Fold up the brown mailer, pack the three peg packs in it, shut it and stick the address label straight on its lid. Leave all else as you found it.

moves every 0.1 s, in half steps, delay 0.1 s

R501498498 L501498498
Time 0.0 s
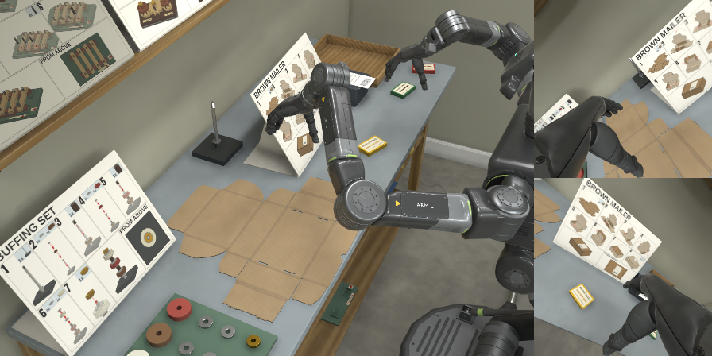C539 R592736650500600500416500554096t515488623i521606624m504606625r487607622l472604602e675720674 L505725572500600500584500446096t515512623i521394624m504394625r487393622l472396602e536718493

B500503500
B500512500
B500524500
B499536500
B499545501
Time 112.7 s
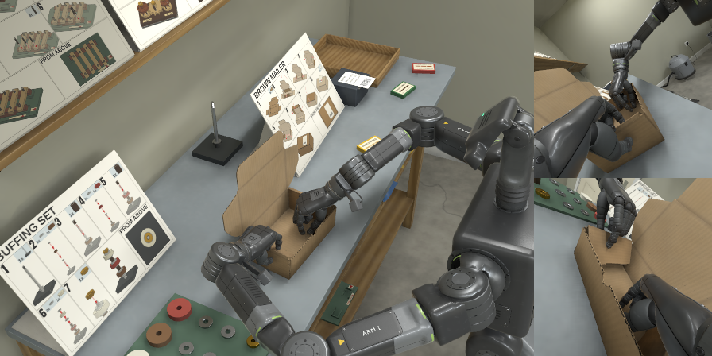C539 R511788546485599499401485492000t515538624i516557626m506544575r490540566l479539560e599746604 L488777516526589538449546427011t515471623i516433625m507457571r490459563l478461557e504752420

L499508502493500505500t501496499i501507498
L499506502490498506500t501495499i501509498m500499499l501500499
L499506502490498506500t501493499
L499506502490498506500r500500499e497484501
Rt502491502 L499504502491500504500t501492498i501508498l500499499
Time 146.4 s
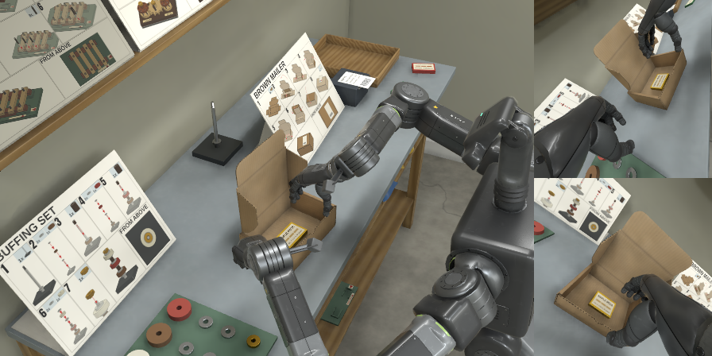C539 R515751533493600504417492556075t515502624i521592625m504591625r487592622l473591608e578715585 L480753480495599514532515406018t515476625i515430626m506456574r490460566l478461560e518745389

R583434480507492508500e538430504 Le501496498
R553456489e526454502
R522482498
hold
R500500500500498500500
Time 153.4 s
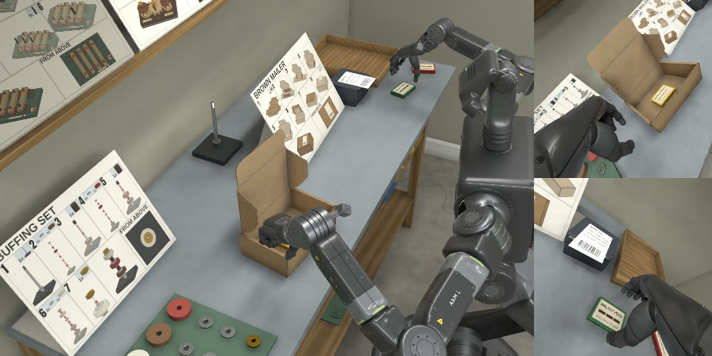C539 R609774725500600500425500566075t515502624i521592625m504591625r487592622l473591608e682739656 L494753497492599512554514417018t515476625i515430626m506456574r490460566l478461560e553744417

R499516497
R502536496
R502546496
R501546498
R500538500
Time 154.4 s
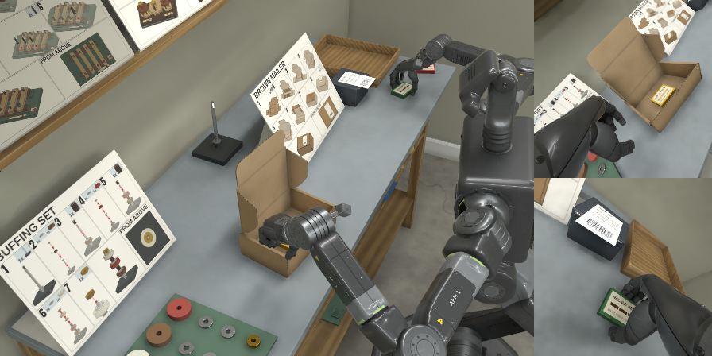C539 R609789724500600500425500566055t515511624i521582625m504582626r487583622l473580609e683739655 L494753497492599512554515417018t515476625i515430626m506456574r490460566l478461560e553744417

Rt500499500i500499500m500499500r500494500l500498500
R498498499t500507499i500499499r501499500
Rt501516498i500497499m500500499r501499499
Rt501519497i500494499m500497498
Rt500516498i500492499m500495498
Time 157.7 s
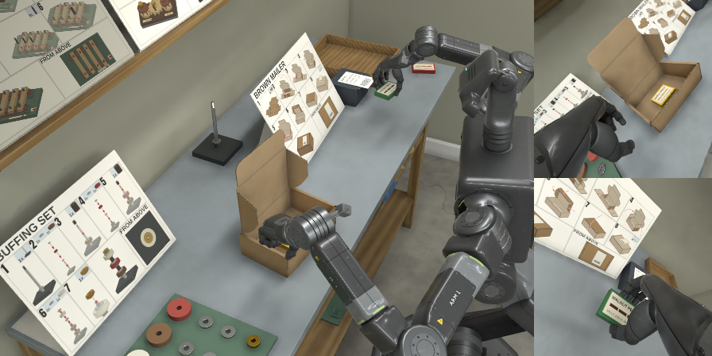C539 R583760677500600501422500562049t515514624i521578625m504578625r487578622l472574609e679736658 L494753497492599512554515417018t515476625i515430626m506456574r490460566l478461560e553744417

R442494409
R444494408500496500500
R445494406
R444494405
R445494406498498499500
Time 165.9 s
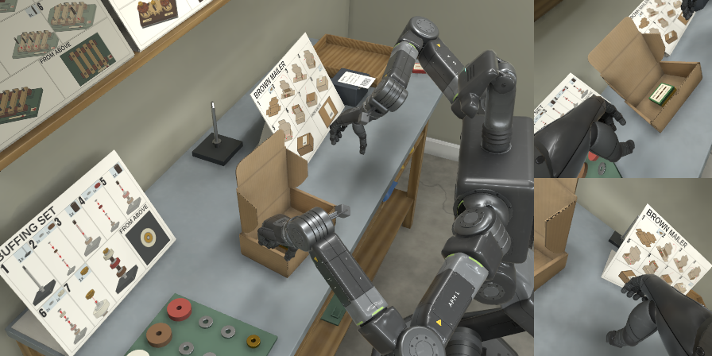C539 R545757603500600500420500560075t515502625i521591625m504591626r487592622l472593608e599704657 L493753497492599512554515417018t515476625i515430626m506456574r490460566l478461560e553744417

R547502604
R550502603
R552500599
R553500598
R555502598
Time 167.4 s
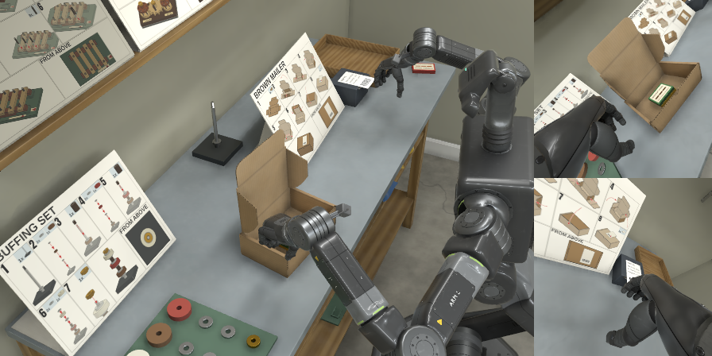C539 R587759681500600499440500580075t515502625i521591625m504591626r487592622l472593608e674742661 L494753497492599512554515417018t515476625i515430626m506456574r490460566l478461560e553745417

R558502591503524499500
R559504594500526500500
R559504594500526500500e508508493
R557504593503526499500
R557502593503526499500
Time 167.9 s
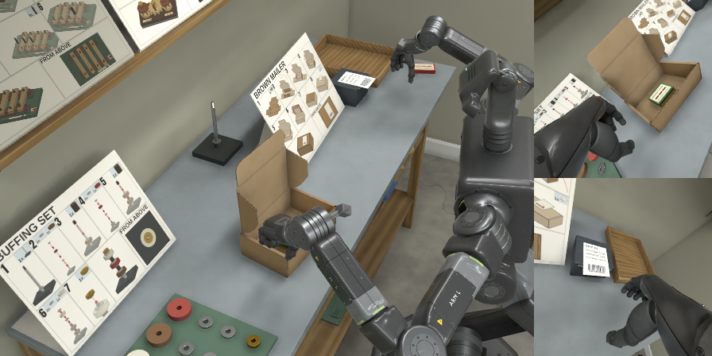C539 R603761706500600499460501592075t515502625i521591625m504591626r487592622l472593608e679746657 L494753497492599512554514417018t515476625i515430626m506456574r490460566l478461560e553745417

R559502594503526499500
R557504593502524501500e489496508
R557506593500524500500e486494510
R557506593501526498500e478488516
R556506595503526499500
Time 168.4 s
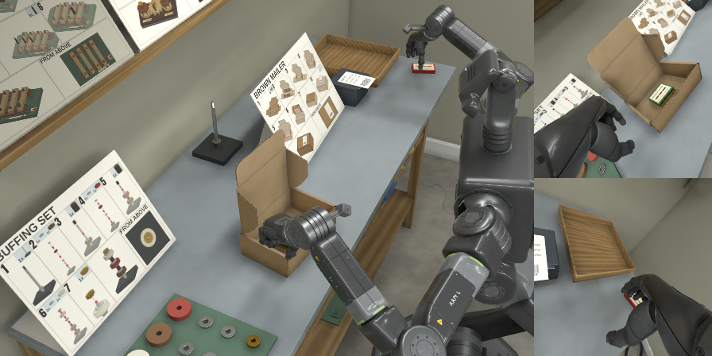C539 R619762732500600499482501598075t515502625i521591625m504591626r487592622l472593608e678745658 L494752497492599512554515417018t515476625i515430626m506456574r490460566l478461560e553745417

R555506594503526499500
R553510593503526499500
R549516591503524499500
R536526578503522499500
R521532559503518499500
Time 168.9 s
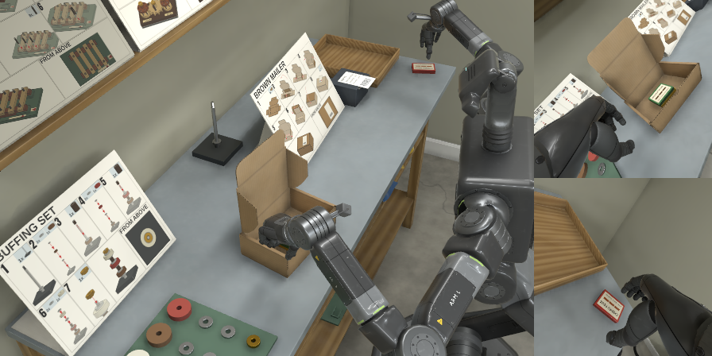C539 R634767756500600499504501600075t515502625i521591625m504591626r487592622l472593608e669738663 L494753497492599512554515417018t515476625i515430626m506456574r490460566l478461560e553745417

R503534533503514499500
R492530516503510499500
R491518504503506499500
hold
hold
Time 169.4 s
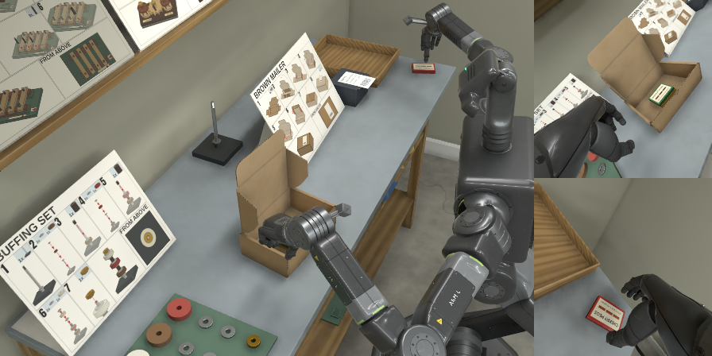C539 R635774763500600500514500599075t515502625i521591625m504591626r487592622l472593608e662735666 L494753497492599512554514417018t515476625i515430626m506456574r490460566l478461560e553745417

hold
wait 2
R496496495
R494496495
hold
hold
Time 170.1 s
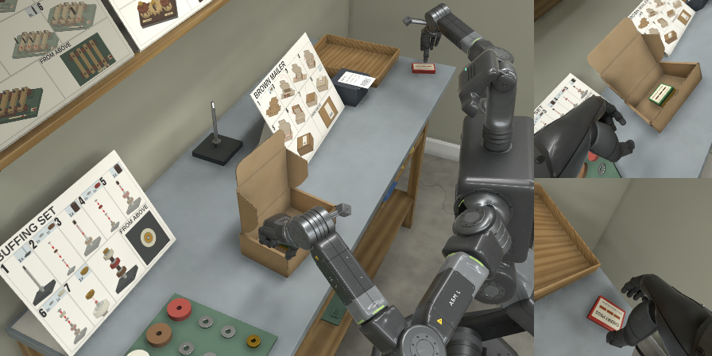C539 R634774763500600500514500599075t515502625i521591625m504591626r487592622l472593608e662735666 L494753497492599512554514417018t515476625i515430626m506456574r490460566l478461560e553745417

R496518498
R496538500
R496544498500498500500
R496542498
R499538497
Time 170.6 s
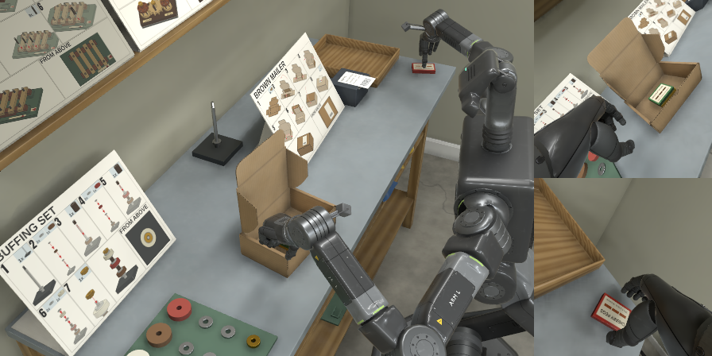C539 R634781763501600500514500599075t515502625i521591625m504591626r487592622l472593608e663735666 L494753497492599512554514417018t515476625i515430626m506456574r490460566l478461560e553745418

R499530497t500502500i500497500m500497500r500498500l500497501
R499518497t500507500i500491500m500492500r500492500l500492501
R498510499t500511500i500488500m500488500r500489500l500488501
Rt500511500i500488500m500488500r500489500l500491499
Rt500510500i500488500m500488500r500488500l500495498
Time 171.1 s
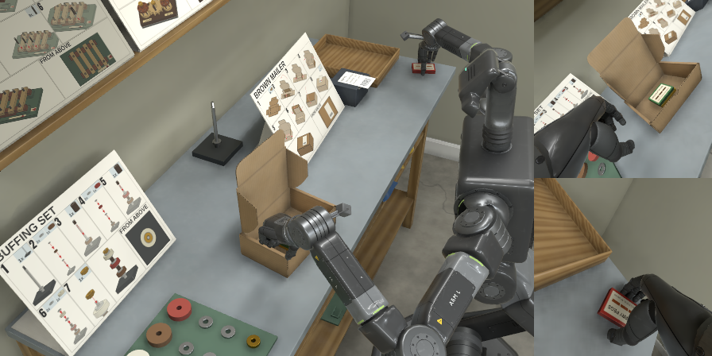C539 R634788762500600500513500599060t515508625i521583625m504584626r487585622l473583611e663736666 L494753497492599512554515417018t515476625i515430626m506456574r490460566l478461560e553745417

Rt500499500i500497500m500499500r500493500l500497499
Rt500506499m500500499r500499499
Rt500515498i500497499m500500498r500499499
Rt500520498i499494499m501497499
Rt500516498m501496499r500498500
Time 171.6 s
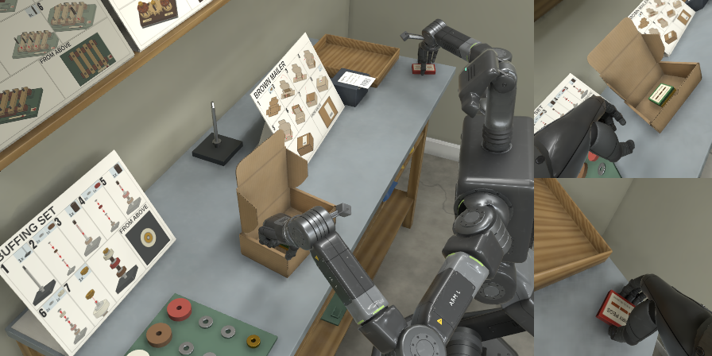C539 R634789763500600500513500599051t516512624i521578625m504579625r487578622l473576609e663736666 L494753497492599512554514417018t515476625i515430626m506456574r490460566l478461560e553745417

R499494497t500518498i500489499m500492499l500497500
R499480497
R499462497
R499454497r501498500
R498452495
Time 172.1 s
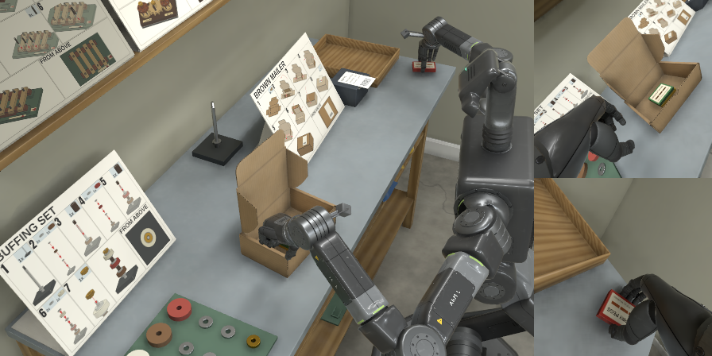C539 R634785762500600500513500599049t516513625i521577626m504577625r487578622l473573609e663736666 L494753497492599512554514417018t515476625i515430626m506456574r490460566l478461560e553745417

R489444478e510508494
R480432460e519514490
R477426449e521514491
R479430453
R487456468
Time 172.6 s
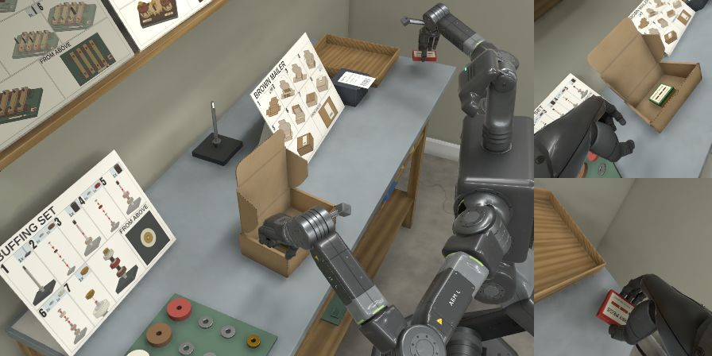C539 R631770756500600500513500599049t516513625i521577626m504577625r488578622l473573609e667738664 L494752497492599512554515417018t515476625i515430626m506456574r490460566l478461560e553744417

R493482487
Rt499518497m501494499
hold
B500501499
B500508492
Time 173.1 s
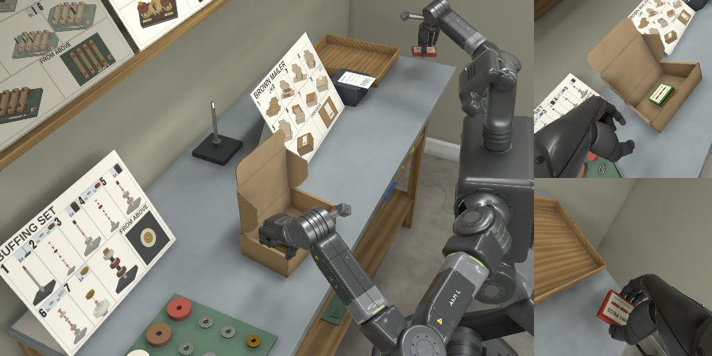C539 R629764752500600500513500599049t515513624i521577626m504578625r488578622l473573609e667738664 L494753497492599512554514417018t515476625i515430626m506456574r490460566l478461560e553744417

B501521480
B503536466
R496488487502500501500 B504547455
B505555447
B505559443
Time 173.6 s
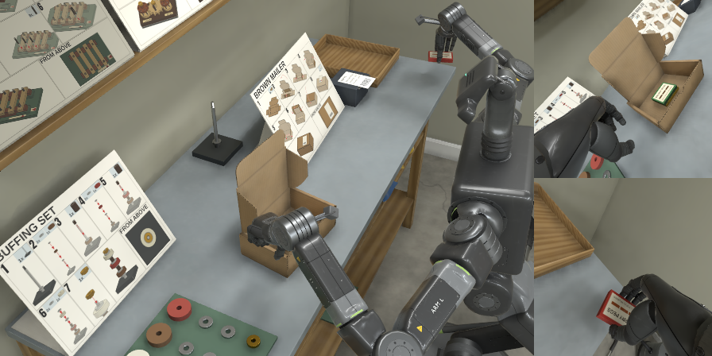C539 R644764738500600500523500597049t515513624i521577626m504578625r488578622l473573609e675738647 L486752497493599513547515413018t515476625i515430626m506456574r490460566l478461560e538744412

B505558443
B505553448
B504543459
B502531470
B501516484
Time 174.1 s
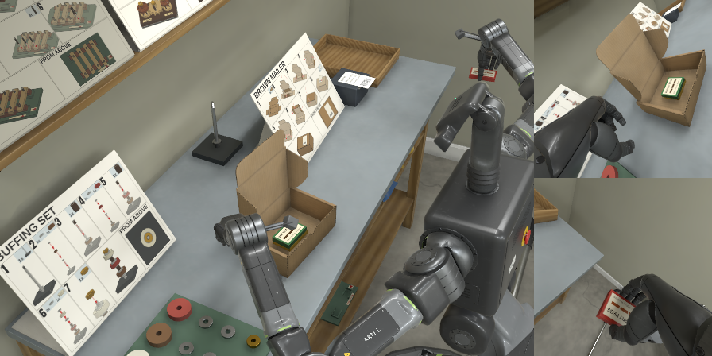C539 R671764704500600500541500591049t515513624i521577626m504578625r488578622l473573609e683738609 L468753498496599514529515405018t515476625i515430626m506456574r490460566l478461560e503745406

hold
hold
hold
hold
hold
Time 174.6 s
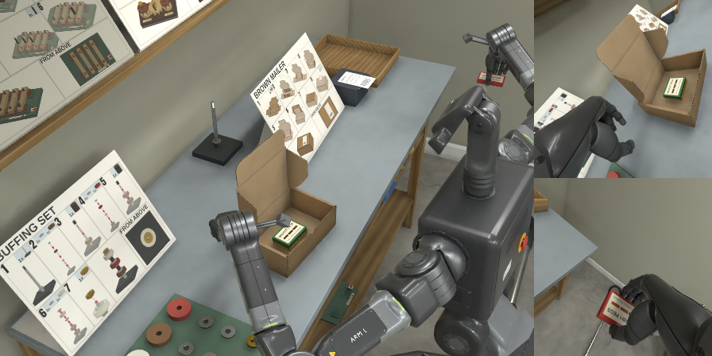C539 R675765700500600500544500590049t515513624i521577626m504578625r488578622l473573609e684738604 L467752500496599514526514404018t515476625i515430626m506456574r490460566l478461560e498745406

hold
Rt501518498m500494499
hold
hold
R498496499
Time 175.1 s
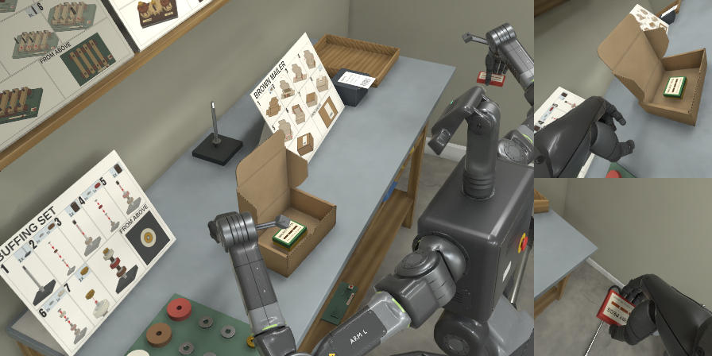C539 R675764699500600500544500590049t515513624i521577626m504578626r488578622l473573609e684738604 L466753499496599514526514405018t515476625i515430626m506456574r490460566l478461560e498744406

R489496492500498500500
R456494468500486500500
R425492445500474500500
R411490433500470500500
R406490429500468500500e518518478
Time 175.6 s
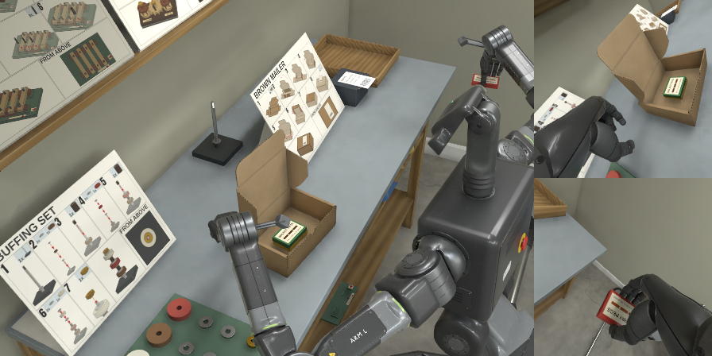C539 R666764694500600500535500594049t516513624i521577626m504578626r488578622l473573609e687740601 L466753500496599514526514404018t515476625i515430626m506456574r490460566l478461560e498744406

R404490429500468500500e513514484
R405490432499468502500e507510490
R405492430497468501500e502508496
R405490430497468501500
R405490430497468501500
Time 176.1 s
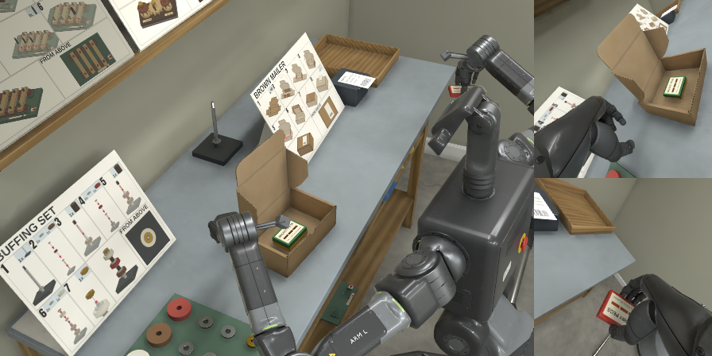C539 R642762676500600501507499600049t516513624i521577626m504578626r488578622l473573609e690743597 L466753499496599514526514404018t515476625i515430626m506456574r490460566l478461560e498745406

R407490431499468502500
R407490431500468500500
R407492431500468500500
R405492430497468501500e479490523
R406492429497468501500e472490528
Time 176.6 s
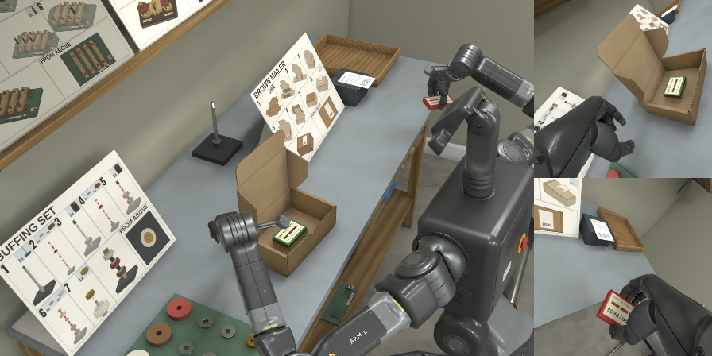C539 R618760658500600501478499598049t516513624i521577626m504578626r488578622l473573609e688741599 L466753499496599514526514405018t515476625i515430626m506456574r490460566l478461560e498745406

R410490430499468502500
R411492429500468500500
R414492428500470500500
R412492427499470502500
R415494426499468502500
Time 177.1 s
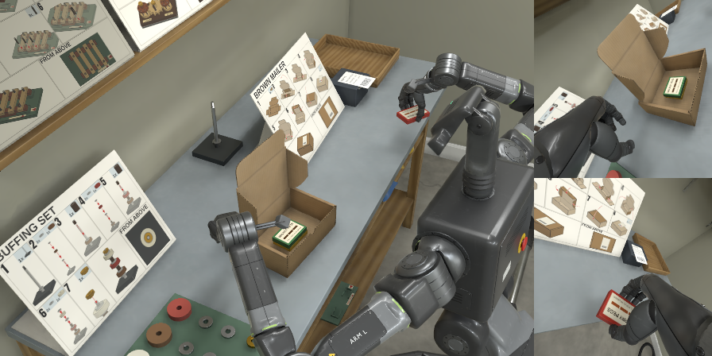C539 R594758639500600501451500587049t516513624i521577626m504578626r488578622l473573609e680736607 L466753499496599514526514405018t515476625i515430626m506456574r490460566l478461560e498745406

R415494424500468500500
R419494422500470500500
R420494420497468501500
R426496416497468501500e435460525
R430498414500472500500
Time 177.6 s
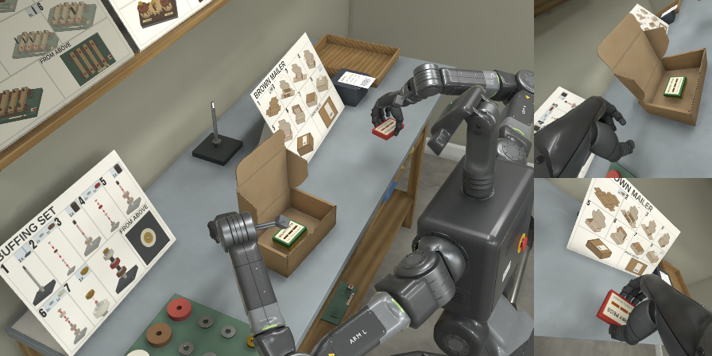C539 R572757618500600500428500570049t516513624i521577626m504578626r488578622l473573609e665727616 L466753499496599514526514405018t515476625i515430626m506456574r490460566l478461560e498745406

R432496410502484501500
R433498408499494502500
R435498408e390448512
R436498406e383446504
R440498403e373450492
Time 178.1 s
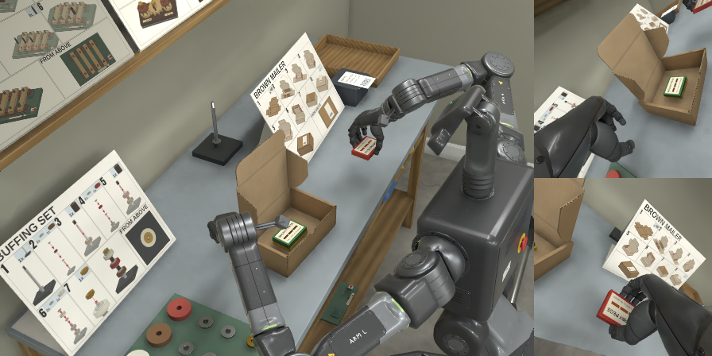C539 R554757595500600500420500560049t516513624i521577626m504578626r488578622l473573609e641715622 L466753499496599514526514404018t515476625i515430626m506456574r490460566l478461560e498745406

R444498401e375454484
R447498402e374456468
R446498404e379460459
R444500405e380468449
R440500408e384478442
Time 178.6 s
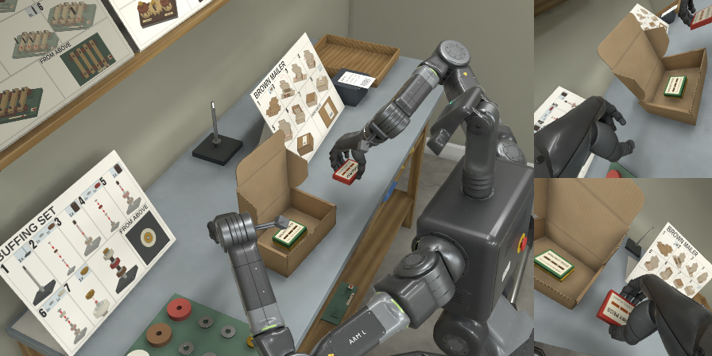C539 R538757569500600500420500560049t516513624i521577626m504578626r488578622l473573609e608702616 L466753499496599514526514404018t515476625i515430626m506456574r490460566l478461560e498745406

R434502414e392484435
R426504421e400494432
R416510431e411502433
R410512444e420510433
R402516458e429518438
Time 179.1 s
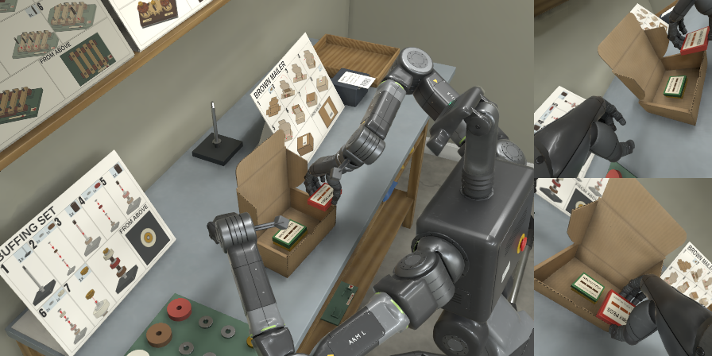C539 R519758546500600500420500560049t516513624i521577626m504578626r488578622l473573609e580699599 L466753499496599514526514405018t515476625i515430626m506456574r490460566l478461560e498745406

R409516471e442522447
R444510486
hold
hold
hold
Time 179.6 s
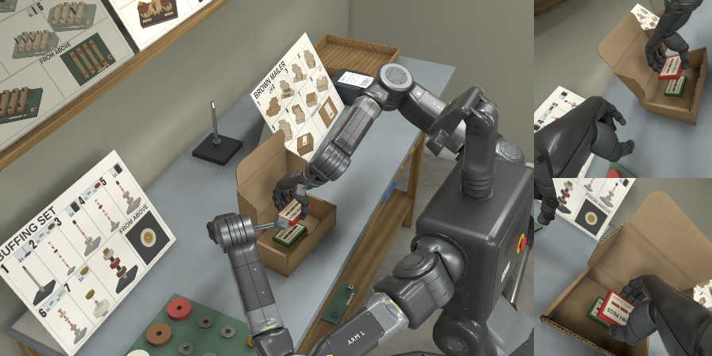C539 R501762539500600500420500560049t516513624i521577626m504578626r488578622l473573609e568702588 L466753499496599514526514405018t515476625i515430626m506456574r490460566l478461560e498744406

hold
hold
R504498502
R505498503
hold
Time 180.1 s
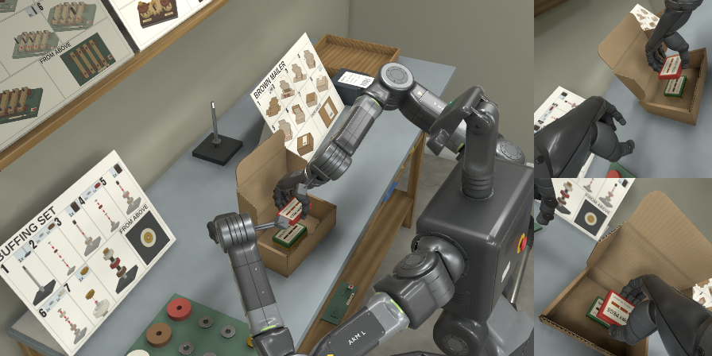C539 R501762539500600500420500560049t516513624i521577626m504578626r488578622l473573609e568702589 L466753499496599514526515405018t515476625i515430626m506456574r490460566l478461560e498744406

hold
hold
R491532509
R483564516
R486572513
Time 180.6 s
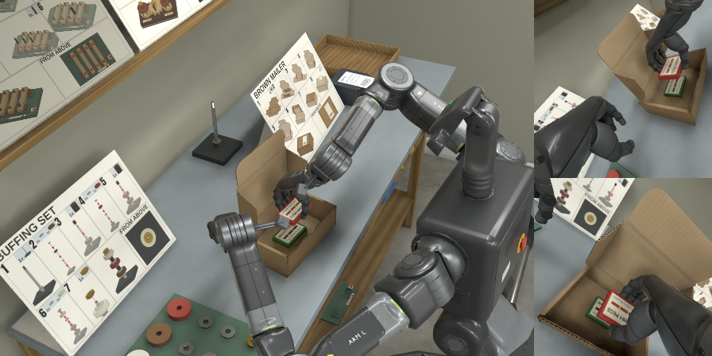C539 R500764540500600500420500560049t516513624i521577626m504578626r488578622l473573609e568704589 L466753499496599514526515405018t515476625i515430626m506456574r490460566l478461560e498744406

R495560504e488528498
R503546499
R504532500t501514499i500493499m499495499r500498500
R504514500t500505500i500498500m500498500r500499500
Rt500499500i500501500m500501500r500501500l500501500
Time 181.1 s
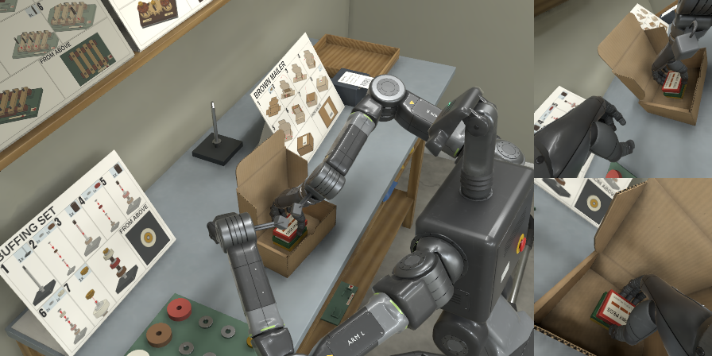C539 R498779542500600500420500560050t516513625i521577626m504578626r488578622l473573609e565712589 L466753499496599514526514405018t515476625i515430626m506456574r490460566l478461560e498745406

Rt500499500i500501500m501502500r500502500l500502500
R502498501t500499500i500502500m500502500r500503500l500503500
Rt500498500i500502500m500502500r500503500l500503500
Rt500495500i500507500m500506500r500506500l500507500
Ri500507500m500507500r500506500l500511500
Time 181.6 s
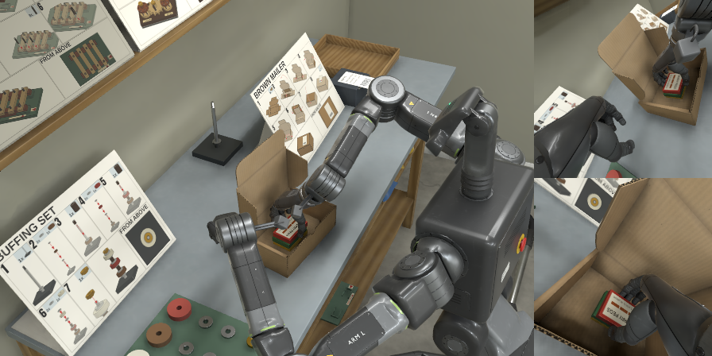C539 R498780542500600500420500560055t516510625i522580626m504580626r488581622l473576609e565712589 L466753499496599514526514405018t515476625i515430626m506456574r490460566l478461560e498745406

Rt499498500
hold
hold
Rt500501500l500501500
hold
Rl500501500
Rl500501500
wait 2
Lt500501500i500498500m500500501
Lt499508501i500489501m500499511r500501505l501500501
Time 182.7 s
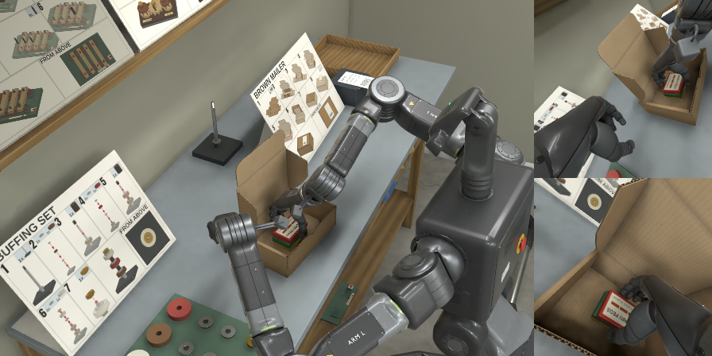C539 R498780542500600500420500560065t515507625i522587626m504587626r488587622l472589609e565712589 L466753499496599514526515405018t515476625i515430626m506456574r490460566l478461560e498745406

Lt499521501i501478501m499491531r499499524l502503513
Lt500530499i502471499m497462546r497473549l499491537
Lt501527497i504479498m497441537r497443548l493459546
Li502487497m499449517r499444528l492435527
Li504494498r500461506l492448505
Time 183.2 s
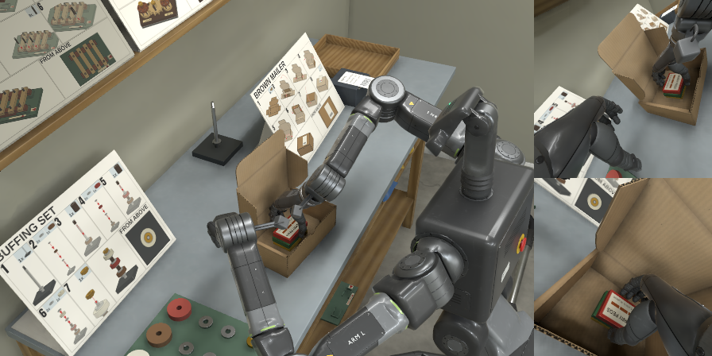C539 R498780542500600500420500560065t515507625i522587626m504587626r488587622l472589609e565712589 L466753499496599514526514405088t515508624i518399625m503410626r487421622l475437607e498745406

Lm501491499r500482498l500477495
Lt500501500r500491498l501491496
Lr500496499e503490495
Le506476489
Le508468484
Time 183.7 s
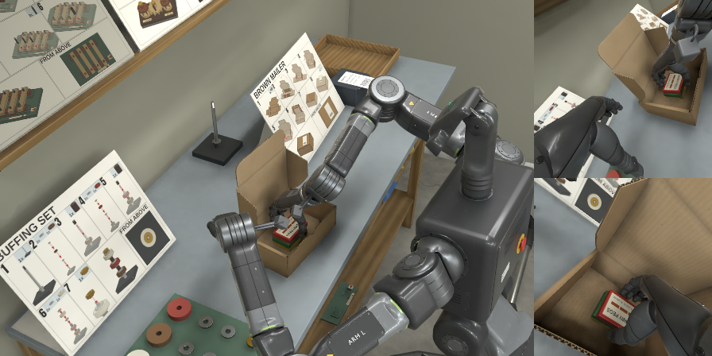C539 R498780542500600500420500560065t515507625i522587626m504587626r488587622l472589609e565712589 L466753499496599514526515405096t515513623i521394624m504394625r487393621l473398603e498744406

Le507468486
Le506470488
Le506474489
Le506478489
Le506476492
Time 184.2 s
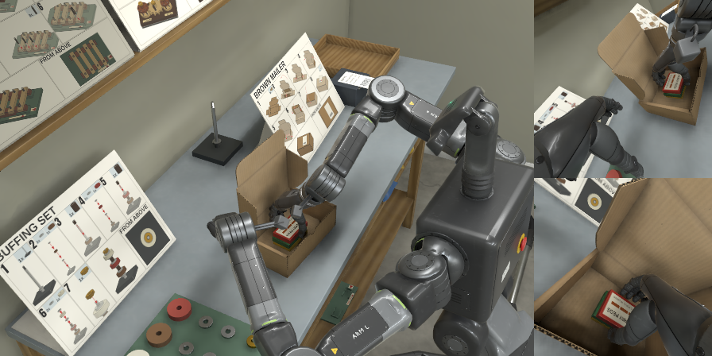C539 R498780542500600500420500560065t515507625i522587626m504587626r488587622l472589609e565712589 L466753499496599514526514404096t515512623i521394624m504394625r487393622l473397603e499736402

Le506476492
Le506478492
Le504484493
Le503480495
hold
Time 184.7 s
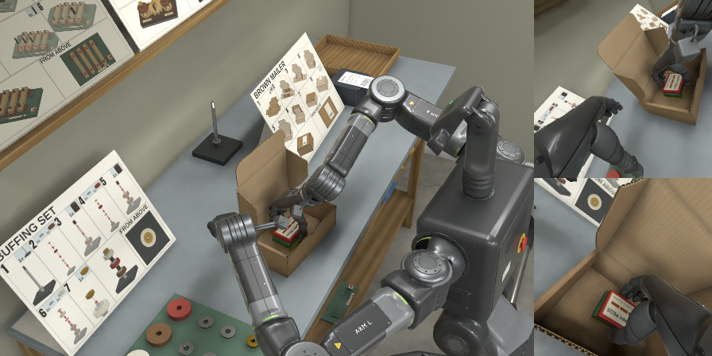C539 R498780542500600500420500560065t515507625i522587626m504587626r488587622l472589609e565712589 L466753499496599514526514404096t515512623i521394624m504394625r487393622l473397603e501731401

Le503488495
hold
hold
hold
hold
R503460499t500501500i499499500m500498500r500499500l500498500 Lt500498500i500505501m500502500r500502500l499502501
